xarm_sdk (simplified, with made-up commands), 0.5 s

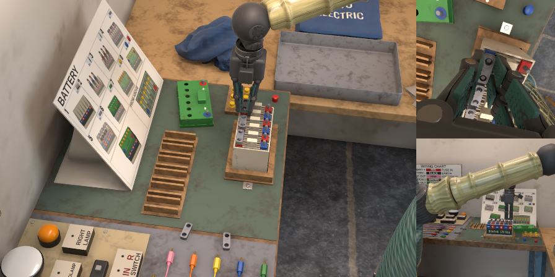R 666 -304 133, 0 -1 -100, -91 -42 0, 16. Camera 124 715 1133, 38 -60 -70, -83 -55 2
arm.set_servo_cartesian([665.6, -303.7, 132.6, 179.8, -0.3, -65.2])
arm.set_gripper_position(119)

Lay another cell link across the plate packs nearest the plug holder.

arm.set_servo_cartesian([665.7, -304.2, 133.2, 179.8, -0.3, -65.2])
arm.set_gripper_position(232)
